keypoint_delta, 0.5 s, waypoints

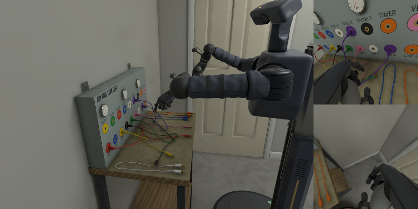R 261 320 1298, -14 85 -50, -40 42 82, 11, tips 17 28 106, 17 66 108, 6 43 74, -10 40 66, -22 39 60. L 19 429 1067, -13 96 25, 89 0 46, 28, tips 18 -29 106, 16 -99 124, 6 -44 74, -10 -40 66, -21 -39 59. Base. Camera 1369, -2 35 94, 100 5 0

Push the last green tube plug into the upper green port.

R500500499498503504501499496t500499500i500500500m500500500l500500500 L435524455480492514500492526t499503500i500529484m500500500r500500501l501500500 B500500500
